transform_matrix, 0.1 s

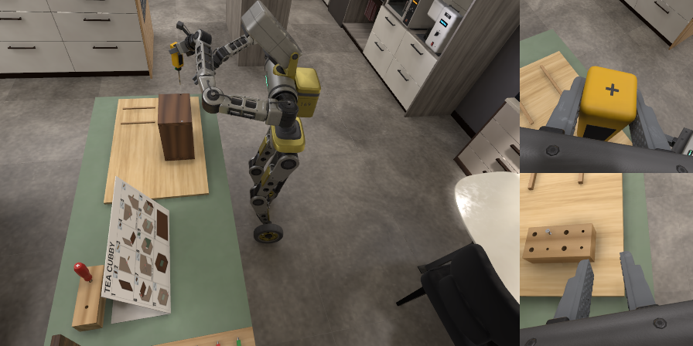R 464 -298 992, 70 23 -67, 31 -95 0, 29. L 533 -172 1241, 65 -51 -56, -63 -78 -1, 42. Base. Camera 297 1195 2019, -12 -63 -77, -99 6 11
right matrix: 0.642 0.305 0.704 0.464 0.204 -0.952 0.227 -0.298 0.739 -0.002 -0.674 0.992; gripper: 0.029
left matrix: 0.434 -0.626 0.648 0.533 -0.358 -0.780 -0.513 -0.172 0.827 -0.009 -0.563 1.241; gripper: 0.042
base: 0.000 0.000 0.000

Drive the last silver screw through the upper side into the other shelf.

right matrix: 0.641 0.305 0.704 0.464 0.205 -0.952 0.227 -0.298 0.739 -0.001 -0.673 0.992
left matrix: 0.432 -0.634 0.641 0.542 -0.362 -0.774 -0.520 -0.174 0.826 -0.007 -0.564 1.188; gripper: 0.032
